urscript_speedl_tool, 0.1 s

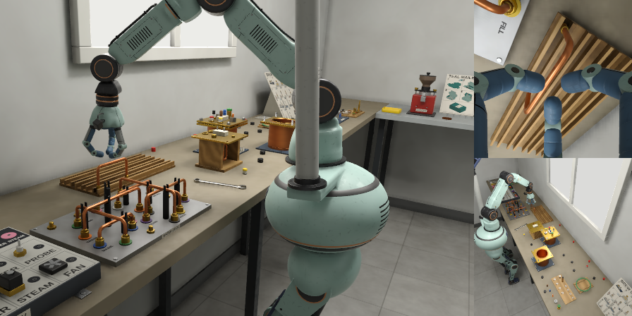R -354 349 1156, -4 100 3, -88 -5 48, 19, tips 0 -17 133, 15 8 132, -15 9 132. Base. Camera 1306, 1 28 96, 100 -5 0

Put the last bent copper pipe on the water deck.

speedl(in_tool([-0.016, 0.016, 0.016, 0.00, 0.00, 0.00]), a=5)
rq_move(221)
set_thumb([0.000, 0.000, 0.000])
set_index([0.000, 0.000, 0.000])
set_middle([0.000, 0.000, 0.000])
set_base([0.000, 0.000, 0.00])
